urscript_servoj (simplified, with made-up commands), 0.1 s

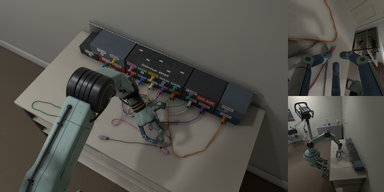R joints -5 52 89 128 -72 32, 440 -145 56, -30 -77 -57, -91 4 42, 23, tips 0 -20 147, 17 9 147, -17 10 147. Torso joints 234. Base. Camera 63 -262 1046, 46 24 -86, 48 -88 2
servoj([-0.0842, 0.9087, 1.5498, 2.2394, -1.2559, 0.5548])
rq_move(214)
set_thumb([0.000, -0.020, 0.147])
set_index([0.017, 0.009, 0.147])
set_middle([-0.017, 0.010, 0.147])
set_torso([0.234])
set_base([0.000, 0.000, 0.0000])

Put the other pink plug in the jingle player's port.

servoj([-0.0828, 0.9156, 1.5444, 2.2410, -1.2544, 0.5619])
rq_move(213)
set_thumb([0.000, -0.019, 0.147])
set_index([0.016, 0.010, 0.147])
set_middle([-0.017, 0.009, 0.147])
set_base([0.000, 0.000, -0.0001])
